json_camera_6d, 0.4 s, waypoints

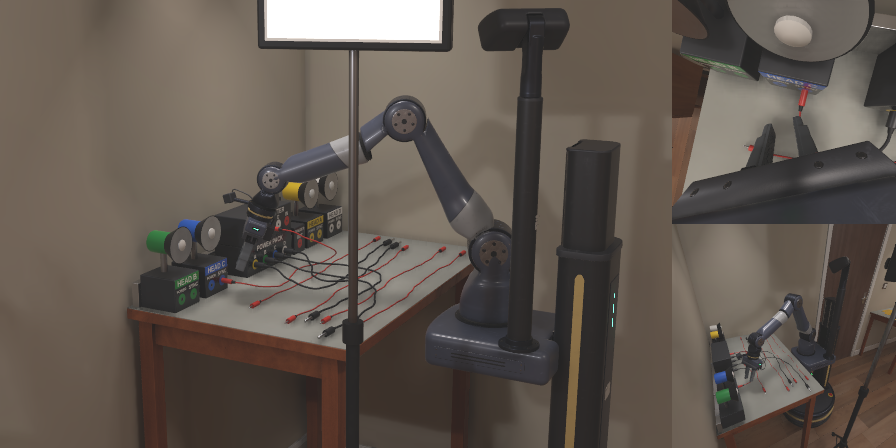R -227 94 2383, -36 91 23, -4 -26 97, 28. Base. Camera 1563, 0 -97 -25
{"arm": {"position": [-0.227, 0.094, 2.383], "rotation": [-0.932, -0.337, -0.131, -0.043, -0.258, 0.965], "gripper": 0.028}, "base": [0.000, 0.000, 0.000]}

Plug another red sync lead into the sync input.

{"arm": {"position": [-0.209, 0.099, 2.361], "rotation": [-0.833, -0.219, -0.509, -0.462, -0.231, 0.856], "gripper": 0.028}, "base": [0.000, 0.000, 0.000]}
